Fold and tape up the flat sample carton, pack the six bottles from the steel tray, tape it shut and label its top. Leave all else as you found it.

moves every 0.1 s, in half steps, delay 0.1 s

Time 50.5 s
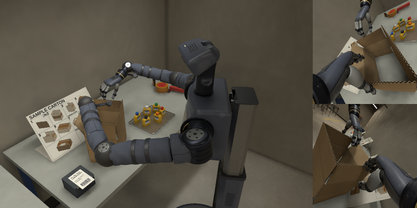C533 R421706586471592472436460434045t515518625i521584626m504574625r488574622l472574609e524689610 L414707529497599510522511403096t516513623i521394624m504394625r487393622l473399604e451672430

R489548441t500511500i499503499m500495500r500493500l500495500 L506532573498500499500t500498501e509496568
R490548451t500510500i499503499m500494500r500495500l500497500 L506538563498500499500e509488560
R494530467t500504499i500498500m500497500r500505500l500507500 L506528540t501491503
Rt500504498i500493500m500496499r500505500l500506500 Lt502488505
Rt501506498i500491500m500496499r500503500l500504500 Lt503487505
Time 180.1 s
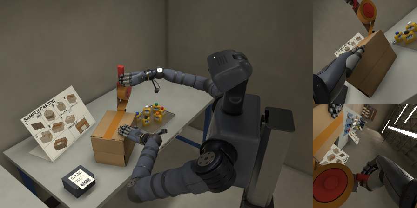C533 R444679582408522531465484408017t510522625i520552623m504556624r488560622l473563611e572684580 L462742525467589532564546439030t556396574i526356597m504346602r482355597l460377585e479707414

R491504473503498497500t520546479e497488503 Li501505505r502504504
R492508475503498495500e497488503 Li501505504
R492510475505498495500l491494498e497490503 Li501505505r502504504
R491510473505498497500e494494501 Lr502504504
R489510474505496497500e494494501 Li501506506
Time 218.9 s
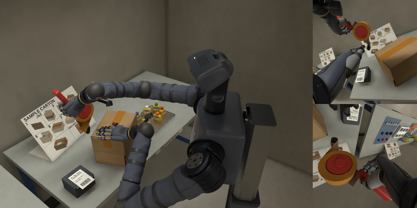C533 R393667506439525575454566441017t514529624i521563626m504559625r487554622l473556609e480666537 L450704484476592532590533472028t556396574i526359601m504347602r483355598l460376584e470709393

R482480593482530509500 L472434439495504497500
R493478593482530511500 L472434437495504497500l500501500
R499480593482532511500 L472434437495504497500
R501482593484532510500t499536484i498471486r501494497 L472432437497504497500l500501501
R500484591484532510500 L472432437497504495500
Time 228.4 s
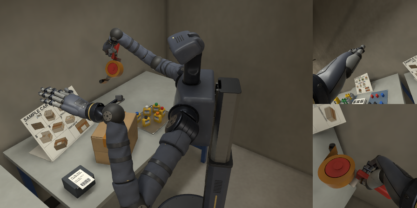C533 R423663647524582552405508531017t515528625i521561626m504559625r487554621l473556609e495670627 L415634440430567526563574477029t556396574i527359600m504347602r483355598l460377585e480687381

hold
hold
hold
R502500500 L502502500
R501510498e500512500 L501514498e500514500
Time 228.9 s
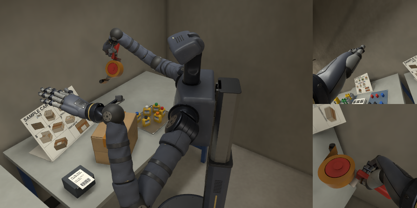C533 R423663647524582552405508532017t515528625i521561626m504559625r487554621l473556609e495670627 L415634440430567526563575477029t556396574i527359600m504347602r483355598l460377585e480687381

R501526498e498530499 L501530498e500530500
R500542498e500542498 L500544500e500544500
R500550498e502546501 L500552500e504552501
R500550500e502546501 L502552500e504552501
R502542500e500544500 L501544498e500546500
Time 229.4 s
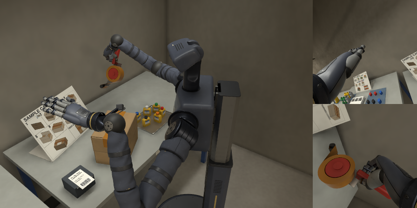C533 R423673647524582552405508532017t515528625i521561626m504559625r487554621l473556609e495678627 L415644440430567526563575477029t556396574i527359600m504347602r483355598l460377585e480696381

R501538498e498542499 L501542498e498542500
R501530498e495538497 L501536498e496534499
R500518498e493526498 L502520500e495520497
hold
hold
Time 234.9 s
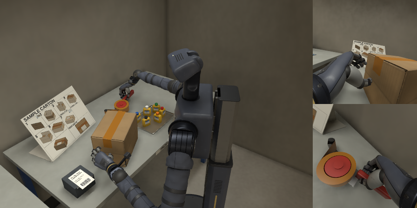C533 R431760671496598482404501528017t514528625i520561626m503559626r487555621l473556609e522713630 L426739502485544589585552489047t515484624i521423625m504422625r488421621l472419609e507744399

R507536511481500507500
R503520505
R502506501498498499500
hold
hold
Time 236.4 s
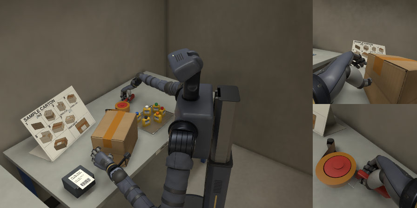C533 R431766672491595471404500528016t514528625i520561626m503559626r487555621l473556609e516715628 L426739502485543589585552489047t515484624i521423625m504422625r488421621l472419609e507744399

R500500500500500500500
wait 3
Rt501524492i500484494m500498499r501496498
Rt500504499i500497499m500499500r500499500
Rt500499500i500501500m500501500r500501500l500501500
Rt500498500i500502500m500503500r500503500l500503500
Rt500497500i500503500m500504500r500504500l500505500
Rt500496500i500506500m500508500r500509500l500508500
Rt501489499i500514499m500514499r500516500l499515501
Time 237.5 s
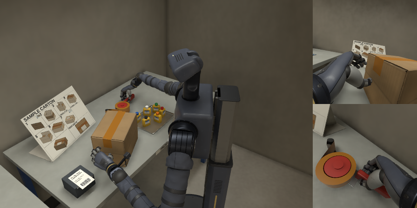C533 R431766672491595471404500528022t514525625i520563626m503562626r487558622l473559609e516715628 L426739502485543589585552489047t515484624i521423625m504422625r488421621l472419609e507744399

Rt501484499i500520499m501516499r500520500l500520501
Ri501516500m501516500r501516500l499517501
Rt500493500m501511500r500513500l501511500
Rl500507499
hold
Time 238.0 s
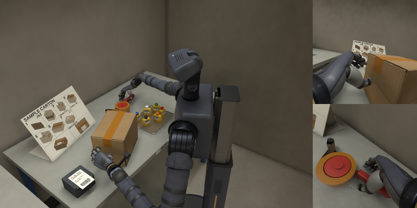C533 R431766672491595471404500528059t515509624i521584626m504582625r488581622l472582610e516715628 L426739502485543589585552489047t515484624i521423625m504422625r488421621l472419609e507744399

hold
hold
Rl500501500
hold
R500486500502500500500
R500450500
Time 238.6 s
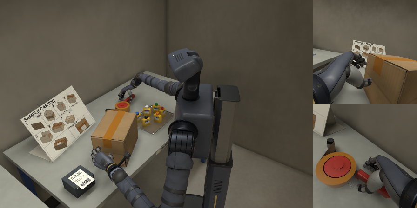C533 R431766672491595471404500528061t515509624i521585626m504585625r487585622l472587609e516715628 L426739502485543589585552489047t515484624i521423625m504422625r488421621l472419609e507744399

R502422493t501502500r500499500l500499500
R505420478497498503500t501507500i500498500m500498500
R508438457492496510500t500504500i500496500m500496500r500497500l500496500
R511462431486492518500t500509500i500495500m500497500
R514480410479490522500t500501500i500499500l500498500
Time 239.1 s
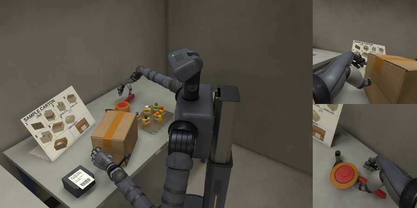C533 R432748666487594468404496526054t515514624i521582626m504582625r487583622l473584609e524712631 L426739502485543589585552489047t515484624i521423625m504422625r488421621l472419609e507744399

R516488399477490524500t500504500i500498500m500499500r500496500l500497500
R517490395478490526500t501510498i500494499m500496499l500497500
R517492395478490526500t500499500i500499500m500499500
R516492399477492524500t500505500i500496500m500497500
R516492399477490524500t499494501i500501500
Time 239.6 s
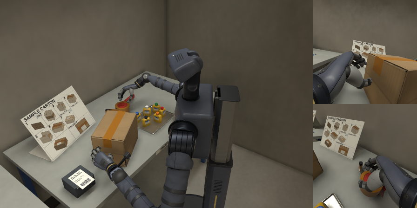C533 R436745638471581450405478520043t515520624i521578625m504579625r487579622l473581609e542723626 L426739502485543589585552489047t515484624i521423625m504422625r488421621l472419609e507744399

R515492397477490524500
R515492397477490524500i500501500e531554445
R515490397478490526500e528552439
R515492397478490526500
R513492398477490524500
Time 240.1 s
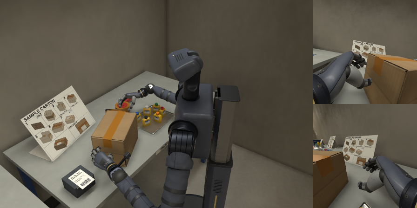C533 R439741610459561433410460518046t515516624i521578625m504578625r487579622l473580609e551738611 L426739502485543589585552489047t515484624i521423625m504422625r488421621l472419609e507743399

R513492396477490524500
R511492413483492521500
R507496453491496513500
hold
R500502500498498500500 L500500502
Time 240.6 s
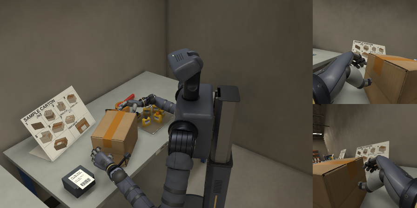C533 R442739589454544423417448520046t515516624i521578625m504578625r487579622l473580609e555749594 L426739502485543589585552489047t515484624i521423625m504422625r488421621l472419609e507743399

hold
hold
R496500476 L506502523
R493502456 L509502545
R494500458500500498500 L509498543500500498500
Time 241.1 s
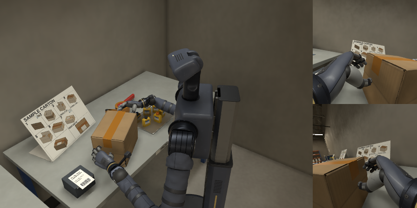C533 R441739586455543422417448519046t515516624i521578625m504578625r487579622l473580609e554749594 L427740506485543589585552489047t515484624i521423625m504422625r488421621l472419609e507745401

R495492472499500494500 L505492530498500492500
R496474484497500480500 L501474514497500480500
R497458486494498468500 L503458512496500468500
R496460491493496463500t502499500 L505458511495498462500i502499501
R494472493494494460500i502499500 L505470513495498462500t504499501
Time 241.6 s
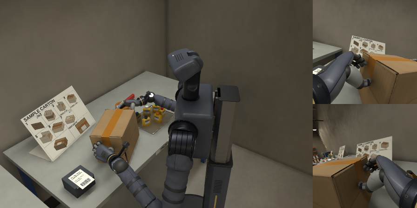C533 R440733583461548421410463522047t513516624i519578625m504578625r487579622l473580609e555746600 L427734510492548587592537489047t512485624i519423625m504422625r488421621l472419609e508752413

R492482494494492460500t503499500 L505482513495498462500t505499501
R492488494495494462500t504499500i503499500 L505486513494500460500t506499501i503498501
R494494493494494460500 L505492513494500460500
R496498493492494461500i503498501 L506494515496500462500t507500500
R496502493492494461500t504499501i503498501 L508500516496498462500t507500500
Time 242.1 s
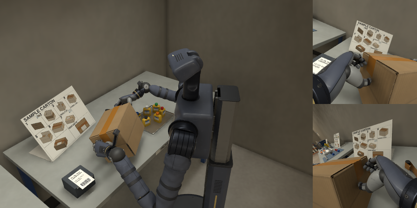C533 R439730584482553417402498520047t514516624i520579625m504578625r487579622l473580609e549733617 L428731511507553584600502491046t513483625i521423626m504422625r488421621l472419609e499753422

R496506493494494460500 L508504515496498462500
R496510491494492460500i504497501 L506508515496500460500t507500500
R496512491495492462500t504499500 L506510515496500460500t508500500
R496516491495494462500 L506514517496498462500
R496518491494494460500i503497500 L506518517496498462500i502499500
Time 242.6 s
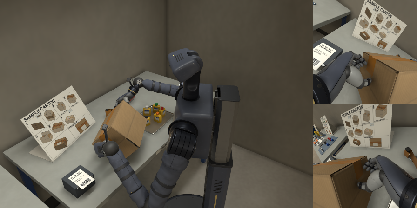C533 R438732585503552415407533517047t516516624i521578626m504578625r487579622l473580609e538723626 L429733511523552582594467494046t513484624i521422626m504422625r488421621l472419609e489751427

R496524491494492460500 L506524517498500461500t508501501
R496528491494492460500t503498501 L506528517498500461500t509501501
R497532488495494462500 L506532517498498459500
R497534488495494462500t502499501 L506534517498498461500i502498500
R497540488492494461500i502497500 L508538516498498461500
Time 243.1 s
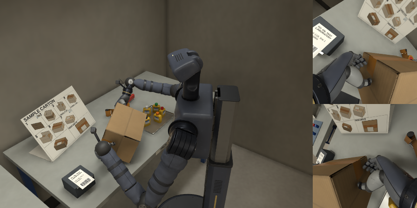C533 R437739587522544413424564513047t515516625i522578626m504578625r487579622l473580609e526720627 L431740512538543582577436498047t514484624i522423625m504422625r488421621l472419609e485750432

R495542487493494463500 L508542516498498461500t509500500e490496509
R497542486495494464500t503499500 L506542515497498464500e484492494
R499540486497496470500 L503540512498500468500t509500500e487494497
R502530493496496483500 L502530501499500480500i501498501e498498499
R504518507t502499499 L504518491500500494500t509500501i500498501
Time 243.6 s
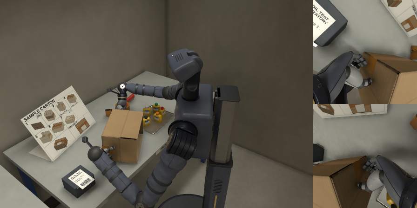C533 R437750587536532412448585509047t516516625i522578626m504578625r487579622l473580609e513721623 L431750513549531581553415501047t515484624i522422625m504422625r488421621l472419609e482749433

R505506521500498506500i501497499 L502506477501500506500
R505496530501500514500t498500499i499499499 L498498469500498515500t501500500i499501500
R503492522503500526500t498501500i498502500 L498492476501498527500t494500500i499502500
R502490510503500534500 L501490489503500534500t493500499
R503490503502500539500 L503490495504500538500t494500500
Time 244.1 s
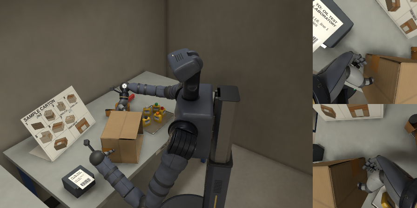C533 R437750592533537413437577509047t516515624i522576625m504578625r487579622l473580609e516721624 L431750508544536582564423500047t519484625i522421626m504422625r488421621l472419609e486750428

R503488503502500539500t499500500 L503490497504500538500
R502488501502500539500 L503490497502500539500
R502490501504500538500 L503490497502500539500
R504492501504500538500 L504490499504500538500
R504490501501500537500 L504490499504500538500
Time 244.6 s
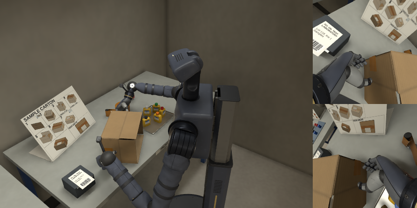C533 R437748593518548414414550510047t515516624i521577625m504578625r487579622l473580609e529722626 L432748507529548583587450498047t515484625i521422626m504422625r488421621l472419609e494752422

R504490501501500537500 L504492499504500538500
R502492500502500539500 L502492500503500536500
R501494498502500539500 L502494500503498536500
R503494497502500539500 L502494501504498538500
R503494497504500538500 L505494503504500538500
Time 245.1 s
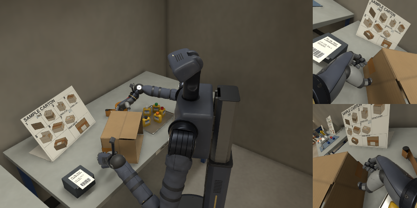C533 R437746593500553415402516511047t515516624i521577625m504578625r487579622l473580609e540727623 L431746507511553584599483498047t515484625i521422626m504422625r488421621l472419609e504753419

R503496497504500538500 L504496501504500538500
R503496497501500537500 L502496501504500538500
R503498497501500537500 L502496501504500538500
R501496496502500539500 L502496501504500538500
R501496496502500539500 L505498503504500538500
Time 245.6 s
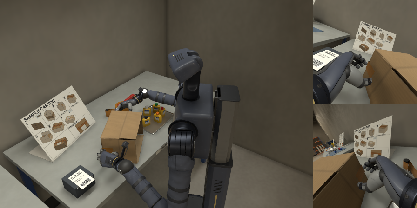C533 R438745592481552416402481511047t515516624i521577625m504578625r487579622l473580609e546737614 L432745508493551585598519497047t515484625i521422626m504422625r488421621l472419609e515754416

R503498497504500538500 L505496503504498538500
R503498497503500534500 L502496501503498536500
R501498498502500522500 L500498502502500522500
hold
hold
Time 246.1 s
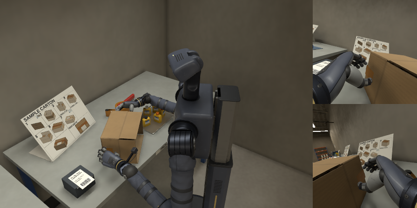C533 R438744592467546418412454510047t515516624i521577625m504578625r487579622l473580609e547746602 L432744508478546586589546498047t515484625i521422626m504422625r488421621l472419609e521753414

hold
R490500486 L494500518
R481500474 L487500536
R483496473499500496500 L487498536501500496500
R491492480498500490500 L494492524499500490500
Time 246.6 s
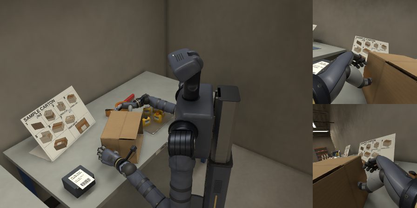C533 R435744588467546417411455510047t515516624i521577625m504578625r487579622l473580609e545747601 L430744513479546586589545498047t515484625i521422626m504422625r488421621l472419609e519755418

R493484487499498480500i500501500 L497484513499500480500
R491476488498496468500 L495476514498500469500i501501500
R487480491497496464500t503500500 L495478514499500463500t502500500
R487490491496496462500t504500501i502501501 L497486513498500461500
R489494490498494461500 L499492513498500461500t503500500i502501500
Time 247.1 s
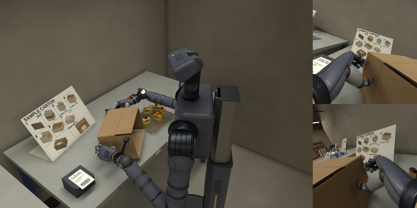C533 R433740588479551417403477511046t512516624i519577625m504578625r487579622l473580609e543740611 L428740514488551585597523500047t513484625i519422625m504422625r488421621l472419609e514757426

R489496490498494461500t505500501i503501501e467454548 L501494512498500461500t504500500i503501500e455500528
R489500490496494462500 L501496514499500463500e448494513
R490504492496494462500t505499500 L500500515501500463500t505500499e443490502
R489506490498494461500t506499500 L500504515500500461500e449490509
R491508490498494461500i503501500 L501506514500500461500t505500500i503502500
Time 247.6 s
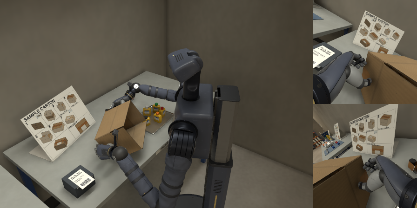C533 R430739589499553415401512508046t514517624i520578625m504578625r487579622l473580609e534729622 L427740515504553585599489503047t514484624i520422625m504422625r488421621l472419609e503756430

R491510490498496461500 L501506514501500463500
R491514490499496463500 L502510516501500463500t505500501e457488511
R491518490499494463500 L502516516501500463500e456484497
R491522488498494461500t506499501 L503520514501500463500e463488501
R493524487498494461500t506498501 L503522514502500460500i502502501e475494515
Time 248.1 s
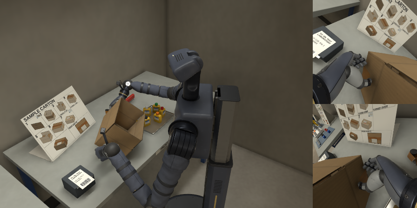C533 R428742590519550415410544505046t514517624i522578625m504578625r487579622l473580609e521723624 L427743516519550585590456506048t514485624i521422625m504422625r488421621l472419609e493754432

R495526487498494461500 L503524514503500462500e481494521
R495528487499496463500i501501501 L506526515503500462500t505499501i501502501e480492509
R493530487499496463500 L508528515503500462500e475488498
R495534487500494461500 L508530515503500462500e480492503
R494538485500494461500 L506534515503500462500t506500500i501503500
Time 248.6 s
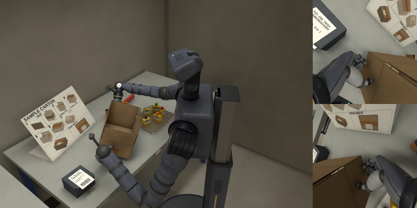C533 R427749591537539416431572503046t515516625i521577626m504578625r487579622l473580609e507720621 L428750516533540586569428507047t515484625i521422626m504422625r488421621l472419609e487751433

R497544486501496463500 L506540515503500462500
R499546486499498465500 L505544513503500464500e489496507
R500542485500498475500t505498499i501502500 L503538514504500476500e490492492
R500532485499498488500 L502530510503500489500e496496491
R501516498 L506514499
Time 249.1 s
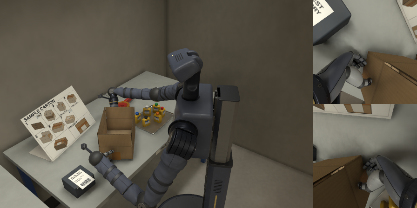C533 R426760591548528417454589503046t515516624i521578625m504578625r487579622l473580609e493718614 L428760516542528586546412507047t515484624i521422626m504422625r488421621l472419609e484750433

R502504510 L507502488
R501500512 L503498489t503500500i501503499
Rt498500501i499499500 L500500492t497500500i499499500
Rt496501501 Lt495500500
hold
